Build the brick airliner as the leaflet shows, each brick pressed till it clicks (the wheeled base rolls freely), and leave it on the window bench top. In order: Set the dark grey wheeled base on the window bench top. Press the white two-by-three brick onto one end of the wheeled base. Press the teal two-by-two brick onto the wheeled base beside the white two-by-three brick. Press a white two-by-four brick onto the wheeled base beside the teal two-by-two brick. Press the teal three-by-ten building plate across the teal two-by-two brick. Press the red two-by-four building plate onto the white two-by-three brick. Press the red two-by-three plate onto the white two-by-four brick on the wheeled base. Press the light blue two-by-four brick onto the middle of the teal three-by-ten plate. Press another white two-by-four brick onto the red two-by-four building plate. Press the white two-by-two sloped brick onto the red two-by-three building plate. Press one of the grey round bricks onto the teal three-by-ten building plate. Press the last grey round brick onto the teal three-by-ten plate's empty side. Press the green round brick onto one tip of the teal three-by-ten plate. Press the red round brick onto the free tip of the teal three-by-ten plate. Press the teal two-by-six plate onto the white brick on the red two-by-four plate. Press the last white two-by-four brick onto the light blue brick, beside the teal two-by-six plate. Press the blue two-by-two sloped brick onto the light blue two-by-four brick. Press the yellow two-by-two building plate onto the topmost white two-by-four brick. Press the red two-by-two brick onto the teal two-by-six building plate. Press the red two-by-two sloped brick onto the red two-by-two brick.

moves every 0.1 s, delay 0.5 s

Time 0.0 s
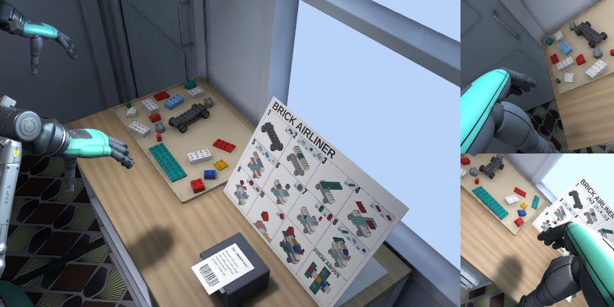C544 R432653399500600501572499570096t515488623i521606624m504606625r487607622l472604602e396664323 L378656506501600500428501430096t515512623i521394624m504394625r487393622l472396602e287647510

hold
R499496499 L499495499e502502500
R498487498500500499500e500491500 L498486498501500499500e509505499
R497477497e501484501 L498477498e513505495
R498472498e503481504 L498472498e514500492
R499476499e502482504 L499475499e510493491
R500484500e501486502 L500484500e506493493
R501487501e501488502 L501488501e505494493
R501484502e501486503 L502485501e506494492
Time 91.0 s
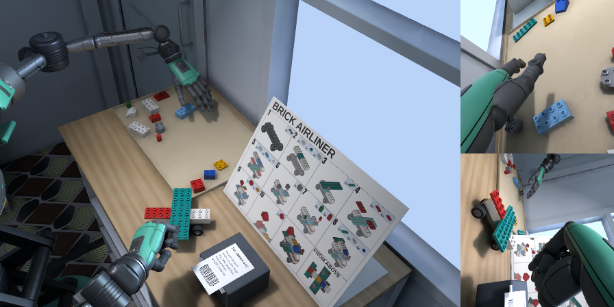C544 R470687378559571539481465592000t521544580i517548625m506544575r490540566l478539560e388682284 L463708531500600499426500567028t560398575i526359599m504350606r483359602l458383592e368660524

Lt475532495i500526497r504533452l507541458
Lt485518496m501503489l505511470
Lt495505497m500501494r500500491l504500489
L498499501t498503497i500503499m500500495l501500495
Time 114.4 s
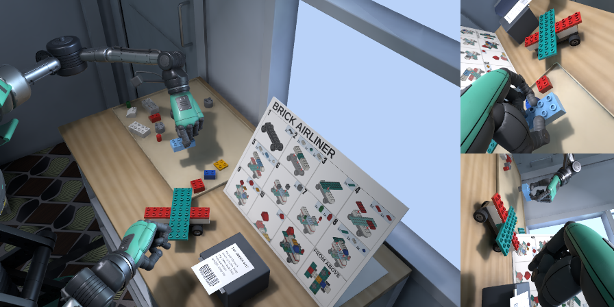C544 R466688379561571535487465593000t521544580i517547624m506544575r490540566l478539560e385675280 L468697467500600501463499593008t518469607i518437608m506455562r490457556l478458551e385660518

L504501449499511500500e525500468
L503505463499508500500t500494497i501506497
L502507477499505499500t500493497i501507497r500500499
L500506489t500494497i501506497m500499499
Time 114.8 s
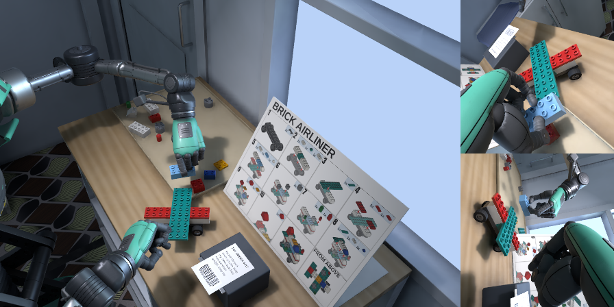C544 R466688379561571535487465593000t521544580i517547624m506544575r490540566l478539560e385675280 L471697437499600501484499599007t518469607i518437608m506455563r490457556l478458551e402661503

Lt500496498i501505498
L500500500500500500500m500499500
Lm500500501
Lr500500501
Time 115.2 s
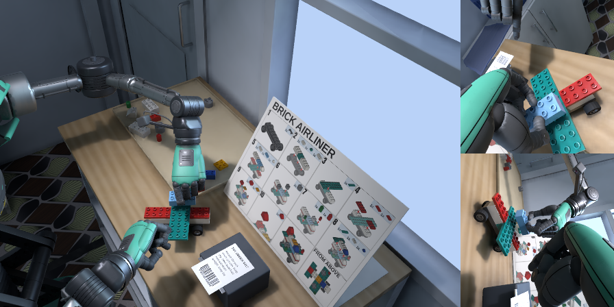C544 R466688379561571535487465593000t521544580i517547624m506544575r490540566l478539560e385676280 L472699418499600500498500600007t517469607i518437608m507456563r490457556l478458551e411662492

hold
L500502500499502500500
L500504499498503500500
L500504499
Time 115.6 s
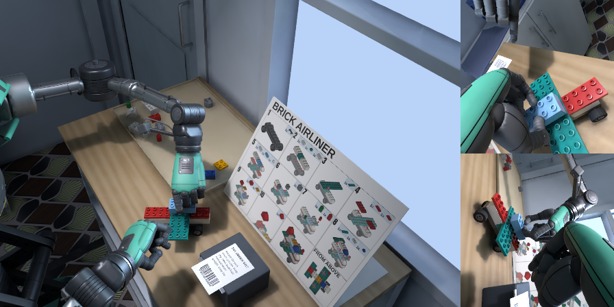C544 R466688379561571535487465593000t521544580i517547624m506544575r490540566l478539560e385676280 L472700416500600500500500600008t517469607i518437608m506455562r490457556l478458551e411662492

L500503499
L500502500500501500500
L499501500
L499501500
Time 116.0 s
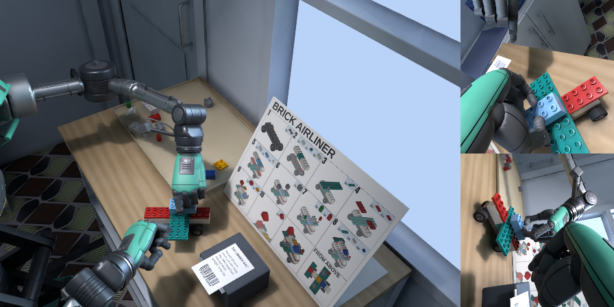C544 R466688379561571535487465593000t521544580i517547624m506544575r490540566l478539560e385676280 L472701416500600499502501600008t517469607i518438608m506455563r490457557l478458551e411663491

hold
L500501499
hold
L500501500t500495498
